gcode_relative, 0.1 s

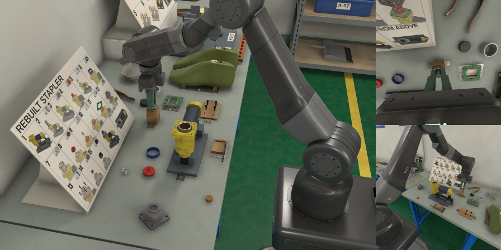R 597 -247 880, 0 0 -100, 0 -100 0, 13. Base. Camera 261 821 1673, 15 -77 -62, -98 -20 1

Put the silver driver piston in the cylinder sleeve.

G91 G1 X0.0 Y-0.4 Z0.1 A0.0 B0.0 C0.0 S9.1
